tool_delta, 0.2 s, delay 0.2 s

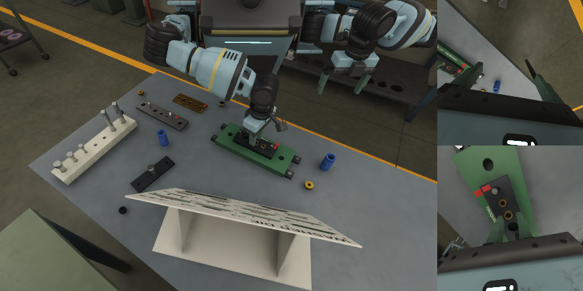R 116 584 477, 0 100 -1, -65 -1 -76, 27. L 380 457 576, 0 100 -1, 100 0 -1, 110. Base. Camera 650, -1 79 61, 100 2 0

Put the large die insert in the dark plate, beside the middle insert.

R459566470500500500500 L531414526500501486494 B500500500
